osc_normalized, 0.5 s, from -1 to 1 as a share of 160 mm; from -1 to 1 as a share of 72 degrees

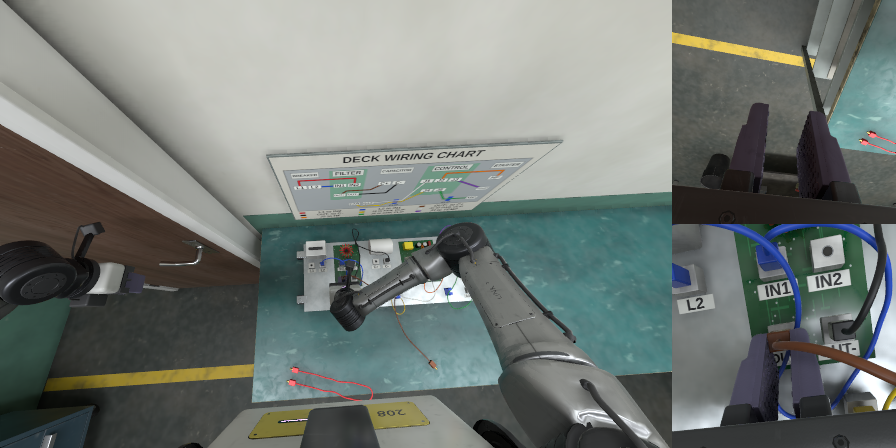R 304 -35 62, 53 0 -85, 0 -100 0, 13. L 300 450 337, 0 0 -100, 0 -100 0, 24. Base. Head -4 69. Camera 216 -4 851, 36 -2 -93, -6 -100 0

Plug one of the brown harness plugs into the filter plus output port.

[0.000, -0.001, -0.052, 0.000, 0.000, 0.000, 1.00, 0.000, 0.000, 0.000, 0.000, 0.000, 0.000, 0.49, 0.000, 0.000, 0.000, 0.000, 0.000]
